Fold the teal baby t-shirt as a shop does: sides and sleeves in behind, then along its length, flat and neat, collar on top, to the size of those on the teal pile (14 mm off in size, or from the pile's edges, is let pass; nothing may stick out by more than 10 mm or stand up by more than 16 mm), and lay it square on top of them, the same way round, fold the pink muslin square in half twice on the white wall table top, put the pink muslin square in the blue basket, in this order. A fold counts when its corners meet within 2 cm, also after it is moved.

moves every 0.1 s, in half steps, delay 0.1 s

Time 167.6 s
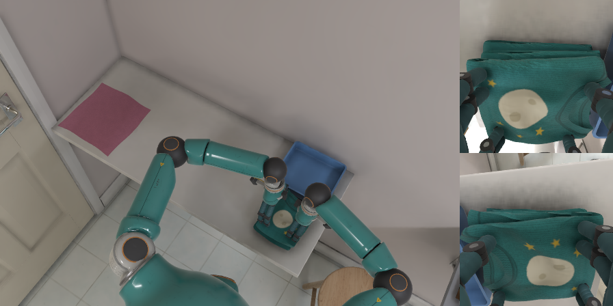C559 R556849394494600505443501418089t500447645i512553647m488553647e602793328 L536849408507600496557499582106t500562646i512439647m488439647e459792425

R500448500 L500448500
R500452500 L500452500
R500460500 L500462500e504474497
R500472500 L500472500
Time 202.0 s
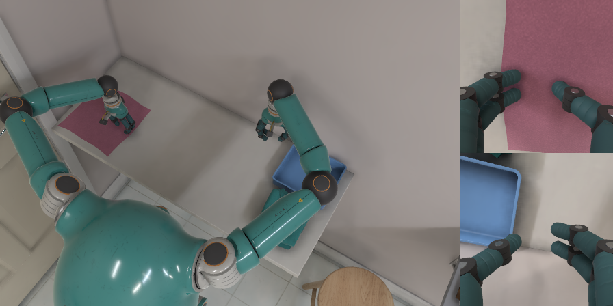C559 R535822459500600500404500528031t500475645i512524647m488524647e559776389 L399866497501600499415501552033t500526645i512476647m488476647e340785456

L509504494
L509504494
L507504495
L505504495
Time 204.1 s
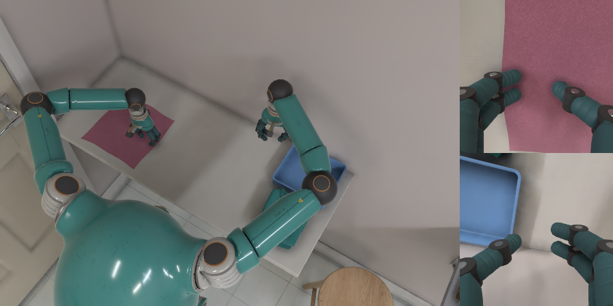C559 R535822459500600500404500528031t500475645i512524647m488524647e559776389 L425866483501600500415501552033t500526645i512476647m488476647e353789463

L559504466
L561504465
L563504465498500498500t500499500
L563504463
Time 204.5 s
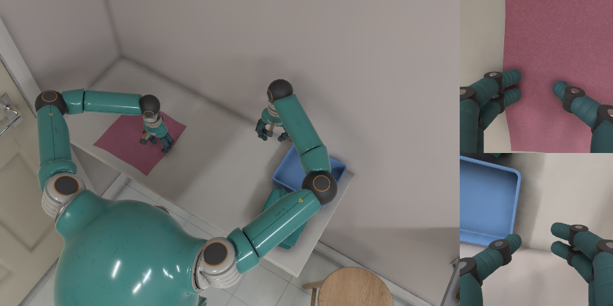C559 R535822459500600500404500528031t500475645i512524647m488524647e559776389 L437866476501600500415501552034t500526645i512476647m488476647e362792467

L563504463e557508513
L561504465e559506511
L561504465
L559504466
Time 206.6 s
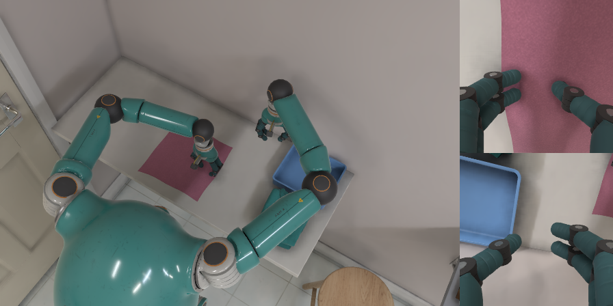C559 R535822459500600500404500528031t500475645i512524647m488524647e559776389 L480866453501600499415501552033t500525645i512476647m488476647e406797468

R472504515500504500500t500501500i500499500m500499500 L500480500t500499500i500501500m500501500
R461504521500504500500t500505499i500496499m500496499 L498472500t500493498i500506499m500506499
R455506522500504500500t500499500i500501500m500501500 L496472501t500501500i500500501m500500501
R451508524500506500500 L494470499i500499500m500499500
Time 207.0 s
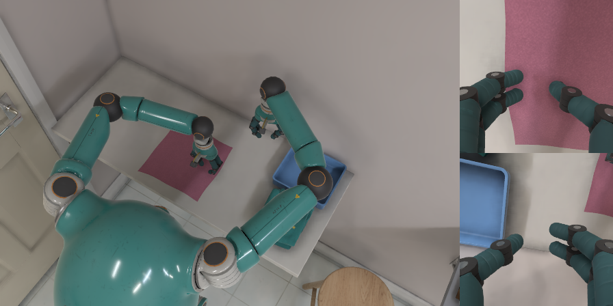C559 R529822462500600500405500530026t500478645i512521646m488521646e557777392 L480861453501600499415501552025t500521645i512479646m488479646e406796468

R448512527500508500500t500498501 L491466497t500503501
R442514530500508500500 L485464494m500499500
R438514531500506500500 L476466492
R434516531500508500500e458502537 L470468491
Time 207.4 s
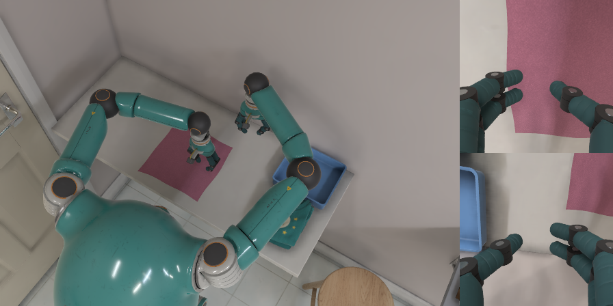C559 R517825468500600500406500535029t500476646i512523646m488522646e550778400 L477854452501600499415502552029t500524645i512477646m488478647e404792469

R432518532500508500500e454502538 L468470489e470476505
R432520532502508500500e451504536 L464474488
R432522532502508500500 L457478487
R432526530500508500500 L455482485
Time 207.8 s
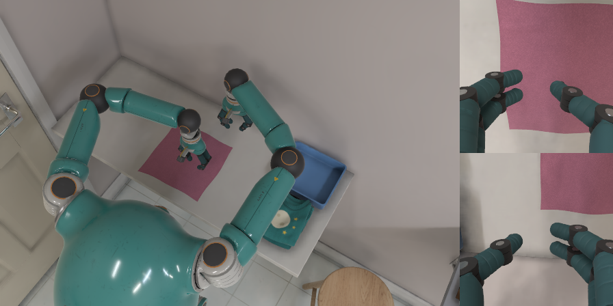C559 R502829475500600500409500541029t500476646i512523646m488522646e540779408 L469848450501600499415502552029t500524645i512477646m488478647e397787470

R432528530500508500500 L455488485
R436526529500508500500 L455490485
R439528526500508502500 L455494485
R445530523502508502500 L457498487500502502500
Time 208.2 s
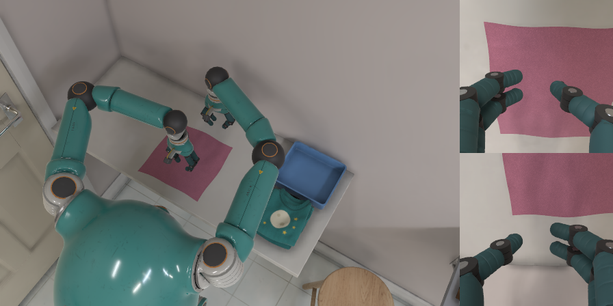C559 R488835481500600499411501546029t500476646i512523646m488522646e527782416 L460845446502600499415502552029t500524645i512477646m488478647e389785470

R449530521502506500500 L459500487
R454530518500506500500 L461502486
R460530515500506500500 L464504488
R469530511 L470506489
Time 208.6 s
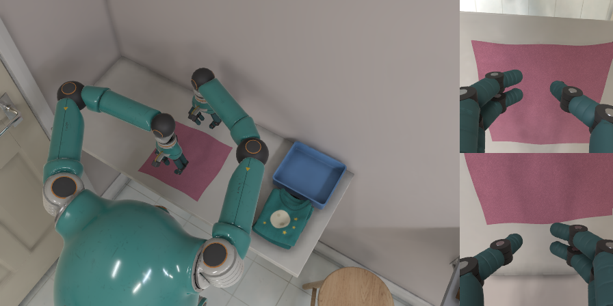C559 R477841485500600500414500551029t500476646i512523646m488522646e516786420 L451845443501600499415501553029t500524645i512477646m488478647e381784470

R477526508502504500500 L474506492
R487516504 L485504496
L496502499
hold
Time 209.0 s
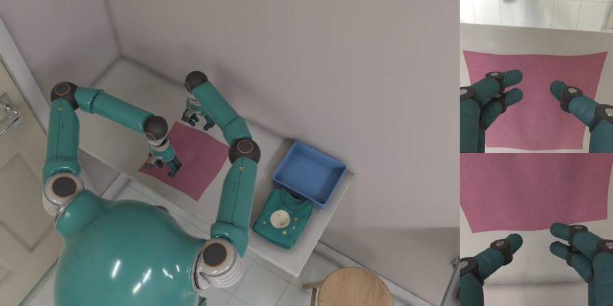C559 R473846487500600500415500553029t500476646i512523646m488522646e511788421 L446846442501600499415501553029t500524645i512477646m488478647e376785470

hold
R500514500 L502514500500498500500
R500530500500498502500 L502530502
R502540500e504516501 L505540503500498500500
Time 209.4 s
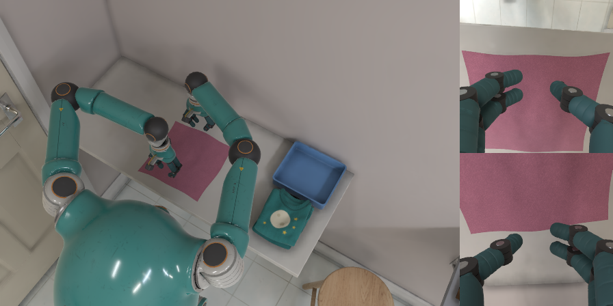C559 R473848487500600500415500552029t500476646i512523646m488522646e511789421 L447848442501600499415501552029t500524645i512477646m488478647e376785470

R502542502500496502500 L505542503500498500500
R502544502 L505544503500496498500
R500544500502498502500 L505544503e502520500
R502540500502498502500 L504540501500498498500
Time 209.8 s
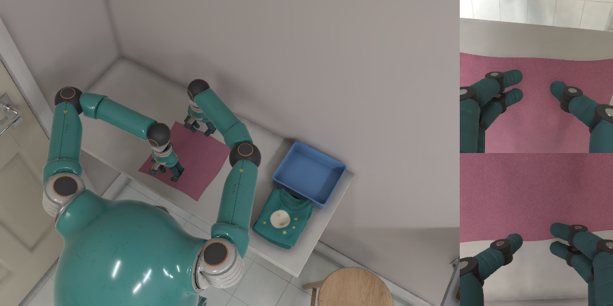C559 R473857487498600501414498551029t500476646i512523646m488522646e511793421 L448857443502600499414502550029t500524645i512477646m488478647e377791470

R502534500 L504534501500498500500
R500524500 L502524502500498500500
R500514500 L500514502
R500510500 L498510500
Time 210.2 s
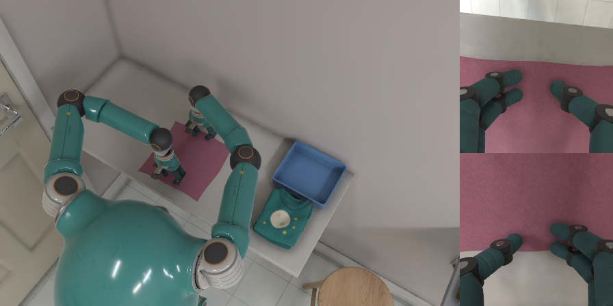C559 R473863487498600501413497550029t500476646i512523646m488522646e512798421 L448864443502600499413502549029t500524645i512477646m488478647e378795470

R500510500 L500510500
R500510500 L500508500
R500508500 L500508500
hold
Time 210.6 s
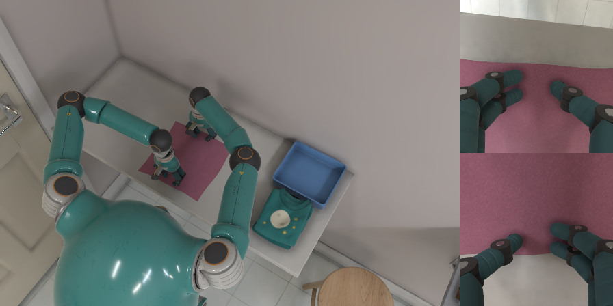C559 R474865487498600501413498550029t500477645i512523646m488522646e511799421 L448866443502600499413502549029t500524645i512477646m488478647e378796470

hold
Rt500505500i500496500m500496500 Lt500496500i500504500m500505500
hold
R498504502500498502500m500496500 Li500504500m500505500
Rt500505500i500496500m500496500 Lt500496500i500504500m500505500
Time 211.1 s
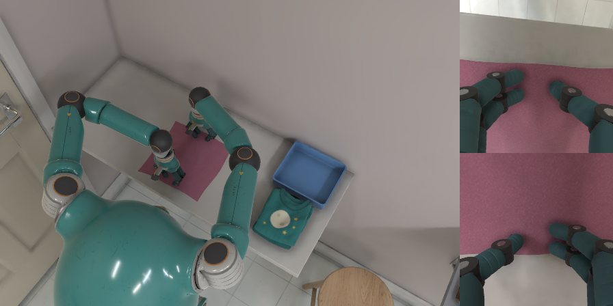C559 R474865487498600501413498550025t500478645i512521646m488520646e511799421 L448866443501600499413502549025t500522645i512479646m488481647e378796470

Rt500505500i500496500m500496500 Lt500496500i500504500
Li500504500
Rt500506498i500496499m500496499 Lt500501500i500500501m500501500
Rt500518492i500487495m500486495 Lt500489496i500509497m500510496
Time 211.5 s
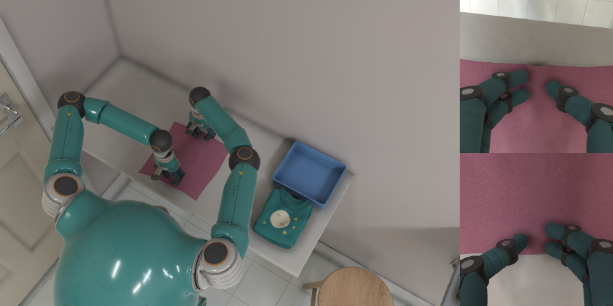C559 R474865487498600501413498549016t500483645i512516646m488516646e511799421 L448866443501600499413502549017t500519645i512484646m488485647e378796470

Rt500527486i500479491m500479491 Lt500477490i500517493m500519492
R500502500t500520490i500484494m500484493 Lt500472486i500522490m500522490
Rt500507497i500493498m500492497 Lt500482491i500515494m500515494
Rt500499502i500498501m500499501 Lt500490496i500508498m500510497
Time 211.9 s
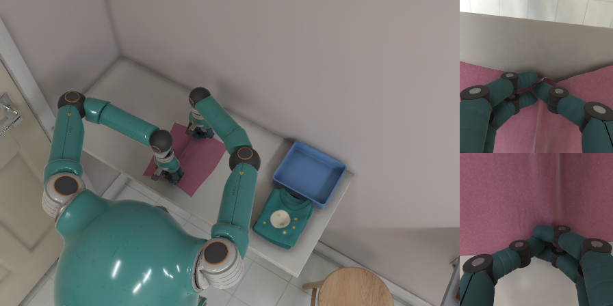C559 R473865487498600501413497549000t500501638i512505642m488503641e511799421 L448866443502600499413502549000t500506640i512494643m488495643e378796470

Rt500484507i500510504m500512505 Lt500496499i500503500m500505499
Rt500484507 Lt500499501i500500501m500503500
Ri500508503 Lt500501501i500499501m500502500
Ri500505502m500507502 Lt500502502i500498501m500501501
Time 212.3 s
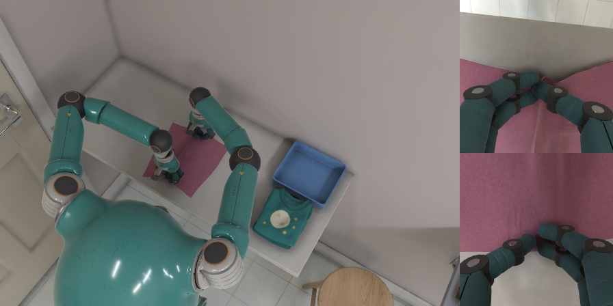C559 R473865487497600502413497549005t500489644i512512646m488511646e511799421 L448866443502600499413502549000t500507642i512494644m488495645e378796470

Rt500495502m500503501 Lm500500501
Rt500494502 Lt500502502i500498501
Lt500502501
R500502500t500485502i500510500m500511500 Lt500495498i500504499m500505498
R500496500t500480501i500513500m500513500 Lt500484492i500513494m500513494
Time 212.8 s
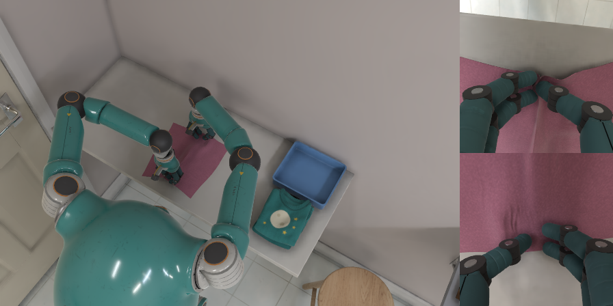C559 R473865487497600502413497549011t500486645i512514647m488514647e511799421 L448866443502600499413502549000t500508644i512492645m488495646e378796470

R502490500t500480501i500510500m500510500 Lt500475484i500521489m500521488
R502486500 Lt500474483i500520489m500523487
R500484500t500501500i500501500m500501500 Li500520489
R498484500t500507500
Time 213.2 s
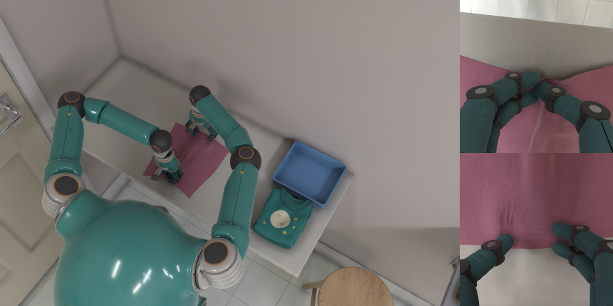C559 R474862487497600501413497549043t500466646i512525647m488525647e512798421 L448866443502600499413502549000t500505643i512497644m488496645e378796470

R500484500
R500486500
R500488500
hold
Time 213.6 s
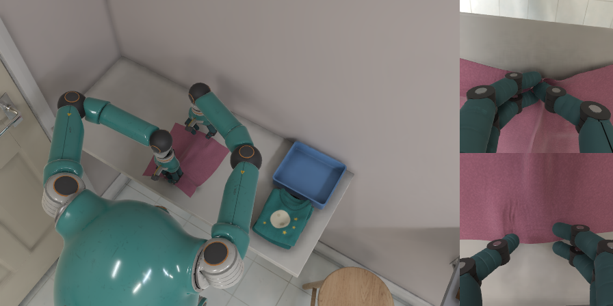C559 R473859487498600501413497549035t500473646i512525647m488525647e512796421 L448866443502600499413502549000t500505642i512497644m488496645e378796470

hold
hold
R500506500
R500512500
R500516498500502498500
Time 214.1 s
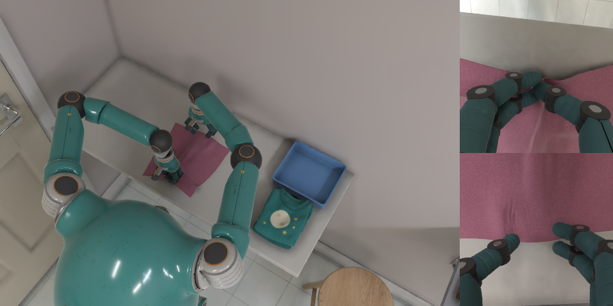C559 R473859487497600501413497549035t500473646i512525647m488525647e512796421 L448866443502600499413502549000t500505642i512497644m488496645e378796470

R498518498
R498520498
R500520498498500498500
R500516498
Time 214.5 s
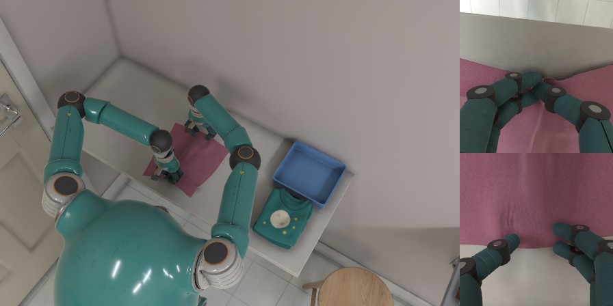C559 R473863487498600501413498550035t500473646i512525647m488525647e511798421 L448866443502600499413502549000t500505642i512497644m488496645e378796470

R498512500
R500508500
Rt500501500
hold
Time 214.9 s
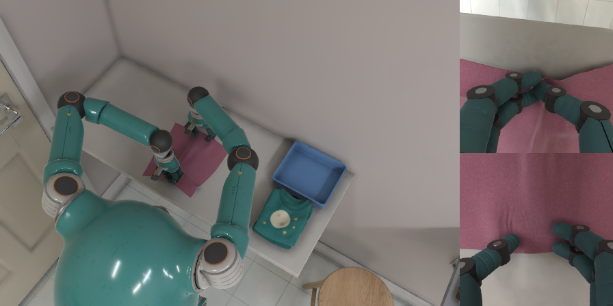C559 R473865486499600500413499550035t500473646i512525647m488525647e510799421 L448866443502600499413502549000t500505642i512497644m488496645e378796470

Rt500501500
Rt500505500i500495500m500496500
Rt500512500i500488500m500488500
Rt500512496i500491497m500491497
Rt500524490i500481493m500481493
Rt500531482i500474488m500475488
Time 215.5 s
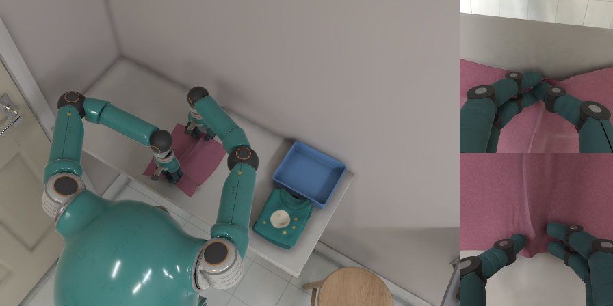C559 R473865486499600500413499550018t500482645i512517646m488518646e510799421 L448866443502600499413502549000t500505642i512497644m488496645e378796470

Rt500525486i500478491m500479491
Rt500518490m500484494
R500502502i500484493m500484494
Rt500517491
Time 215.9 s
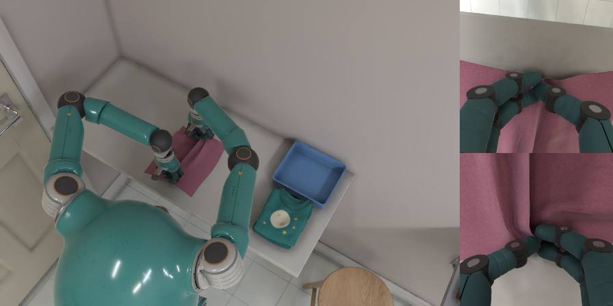C559 R473865486499600500413499550000t500496639i512507642m488508642e510799421 L448866443502600499413502549000t500505642i512497644m488496645e378796470

Rt500516492i500486494m500486494
R502504500t500514493i500488495m500488495
Rt500511495i500490496m500490496
Rt500507497i500492497m500492497
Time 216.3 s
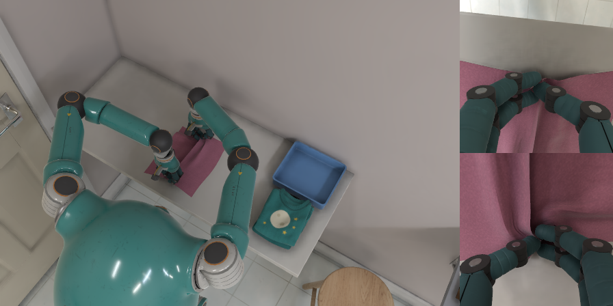C559 R473865486499600500413499550000t500496640i512507643m488508643e510799421 L448866443502600499413502549000t500505642i512497644m488496645e378796470

Rt500504499i500495499m500495499
Rt500502500i500497499m500497499
Rt500500501i500499500m500499500
Rt500498502i500500501m500500501
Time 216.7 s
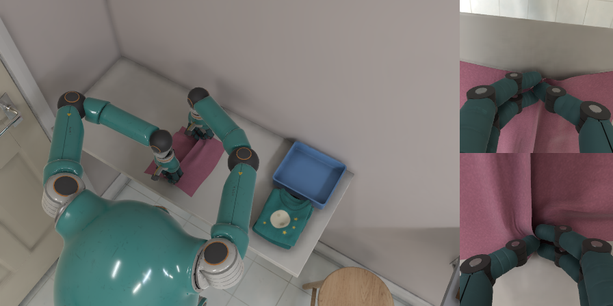C559 R473865486499600501413499550000t500495641i512507644m488507644e510799421 L448866443502600499413502549000t500505642i512497644m488496645e378796470

Rt500497502i500501501m500501501
Rt500497502i500502502m500502502
Rt500497502
Rt500497502m500503502
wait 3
Rt500497501i500502501
R500506500t500504498i500497499m500497499
R500504500t500514493i500489496m500489496
Rt500524485i500481490m500481490
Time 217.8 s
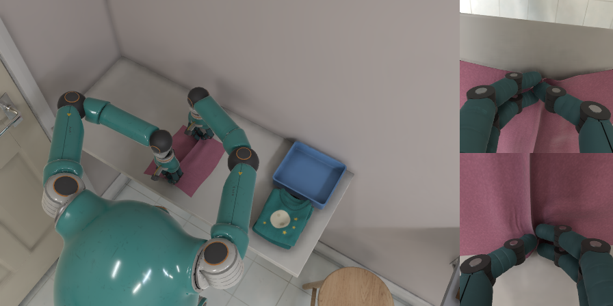C559 R473865486499600501413499550000t500492644i512507645m488507645e510799421 L448866443502600499413502549000t500505642i512497644m488496645e378796470

R502502500t500526483i500479489m500480489
hold
hold
hold
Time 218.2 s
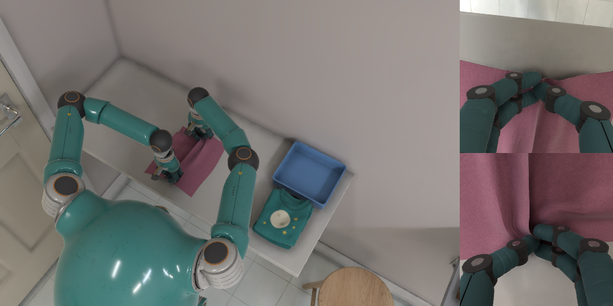C559 R473865486499600500413499550000t500495643i512505644m488503643e510799421 L448866443502600499413502549000t500505642i512497644m488496645e378796470

hold
R500494502 L500494498
R500488502 L500488498
R500480502e502482502 L498482500
R500476502 L498478500
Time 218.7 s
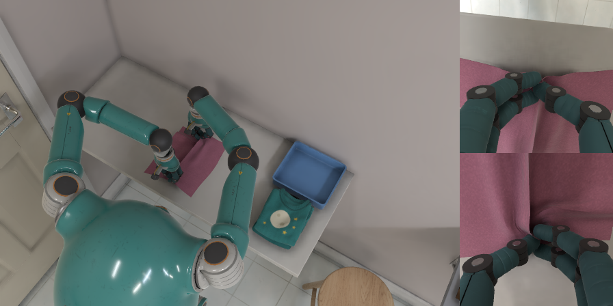C559 R473864486499600500413499550000t500495642i512505644m488503643e510799421 L448864443502600499413502549000t500505642i512497644m488496645e378796470

R500470502 L498472500
R500466502 L496468501
R501462504 L496464501500500502500
R499460504 L498462498
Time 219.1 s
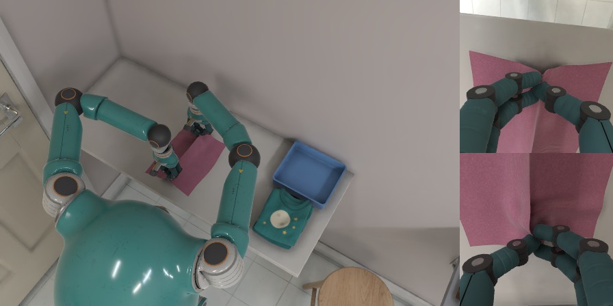C559 R473857486499600500413499550000t500495642i512505644m488503643e511795421 L448858443502600499413502549000t500505642i512497644m488496645e377792470

R499456504 L498458498
R498454502 L496456501
R500452502 L496456501
R501452504 L496456501
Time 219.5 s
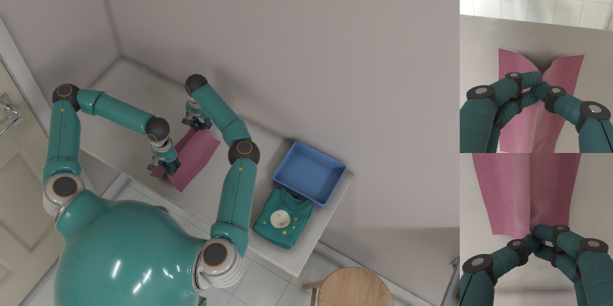C559 R472848487499600500413499550000t500495642i512505644m488503643e510790422 L447849444501600499413502549000t500505642i512497644m488496645e376787470

R501454504 L498456498500500502500e500470498
R499452504500500498500 L498456498e500468498
R499454504 L496458499e497470496
R499458504 L496460501
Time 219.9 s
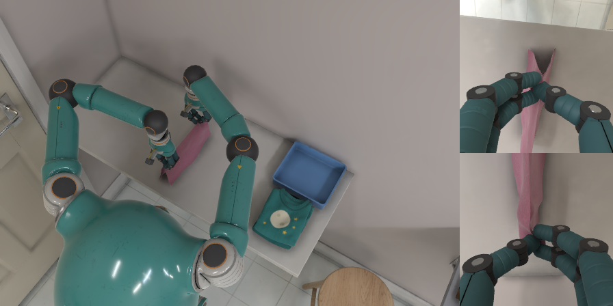C559 R472839487500600500413500550000t500495642i512505644m488503643e509785422 L447840444501600500413501549000t500505642i512497644m488496645e376781469

R501460504 L498462500
R500464502 L496468499
R500468502 L496470499
R501472504 L498474498
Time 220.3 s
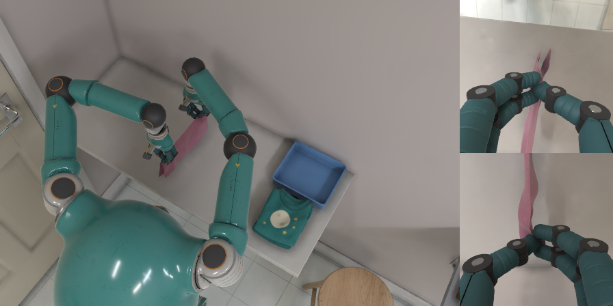C559 R471831487500600500413500550000t500495642i512505644m488504643e507781422 L446832444501600500413501549000t500505642i512497644m488496645e375777469

R501478504 L498480500500500502500
R502482502 L498484500
R502490502
hold
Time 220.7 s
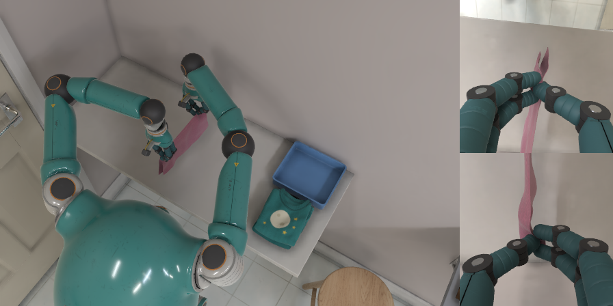C559 R471827487500600500413500550000t500495642i512505644m488503643e506779422 L446828444500600500413500549000t500505642i512497644m488496645e375774468

hold
hold
hold
hold
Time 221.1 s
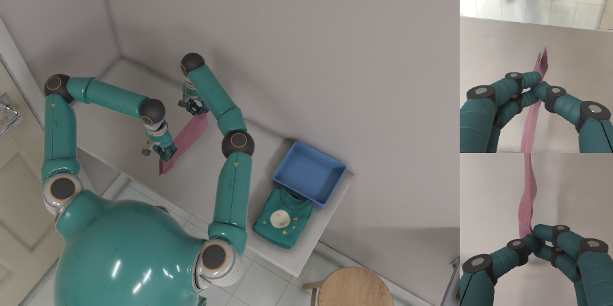C559 R471826487500600500413500550000t500495642i512505644m488503643e506778422 L446827444500600500413500549000t500505642i512497644m488496645e375774468

hold
hold
hold
hold
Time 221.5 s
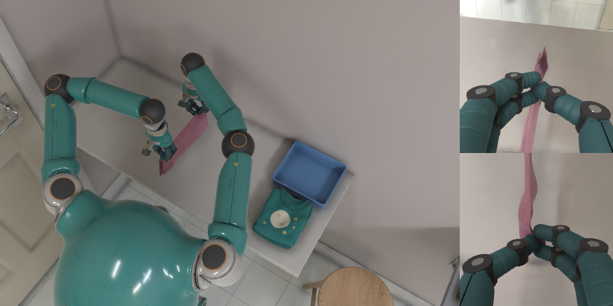C559 R471826487500600500413500550000t500495642i512505644m488503643e506778422 L446827444500600500413500549000t500505642i512497644m488496645e375774468

hold
hold
hold
R508508499 L505510495
R513518496e522502496 L511518490
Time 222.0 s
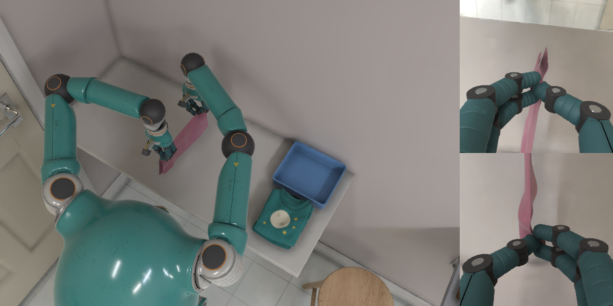C559 R471826487500600500413500550000t500495642i512505644m488503643e506778422 L446827444500600500413500549000t500505642i512497644m488496645e375774468

R519524493 L516526487
R523526490 L518530487
R525532490502502502500 L520532487500500502500
R527532489503500504500 L524534484503500504500
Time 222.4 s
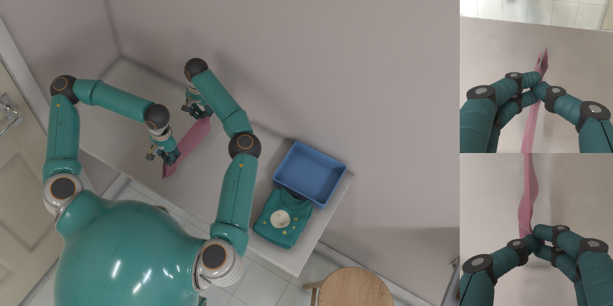C559 R474831486500600500413500550000t500495642i512505644m488504643e512780421 L449832442500600500413500549000t500505642i512497644m488496645e379777469

R528532487503500506500 L525534482503500506500
R530532485503500506500 L525534482503500506500
R530532485505500507500 L527534481503500506500
R532530485505500507500 L529534479503500508500
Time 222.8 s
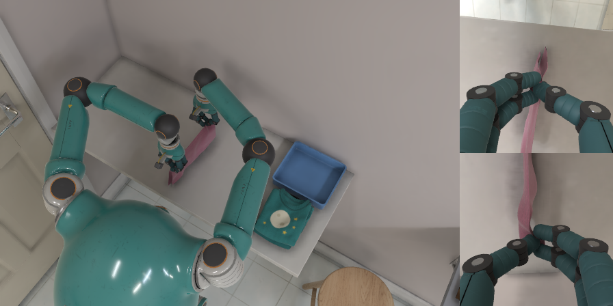C559 R479838483497600502413496550000t500495642i512505644m488503643e522785418 L454839439497600502413496549000t500505642i512497644m488496645e388780470

R534528482505500507500 L529532479504500510500
R534526482506500509500 L529528479504500510500
R532526483506500511500 L531526479506500509500
R532524485506500511500 L531526479506500509500
